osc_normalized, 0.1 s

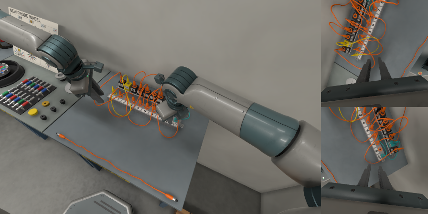R 593 -197 188, 26 2 -97, 81 -55 21, 27. L 545 133 188, 26 -3 -96, -81 -55 -20, 27. Base. Camera 263 -250 682, 58 20 -79, 42 -90 8

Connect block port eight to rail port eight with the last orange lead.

[-0.120, -0.057, -0.019, -0.091, 0.038, 0.049, 0.58, -0.096, 0.067, -0.017, 0.089, 0.046, -0.046, 0.58, 0.000, 0.000, 0.000]
